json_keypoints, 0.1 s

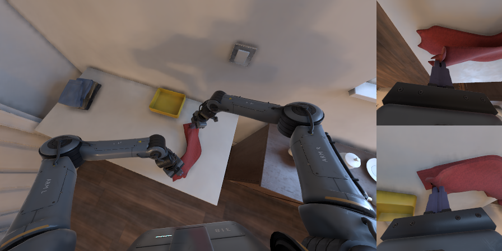R 497 -60 75, -4 37 -93, -99 -12 0, 4. L 230 40 74, -28 -24 -93, 65 -76 0, 3. Base. Head -5 69. Camera 216 -5 826, 36 -3 -93, -9 -100 0
{"right": {"points": [501.9, -104.3, 186.0, 508.5, -58.3, 74.7, 484.7, -61.1, 74.7]}, "left": {"points": [263.9, 69.7, 185.5, 237.2, 31.9, 74.2, 222.3, 49.1, 74.3]}, "base": [0.0, 0.0, 0.000], "head": [-0.088, 1.201]}

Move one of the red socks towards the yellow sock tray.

{"right": {"points": [503.1, -99.5, 180.0, 510.9, -53.4, 68.7, 485.2, -56.3, 68.7]}, "left": {"points": [265.3, 74.5, 180.5, 237.8, 37.7, 69.2, 224.6, 53.0, 69.3]}, "base": [0.1, 0.0, 0.000]}
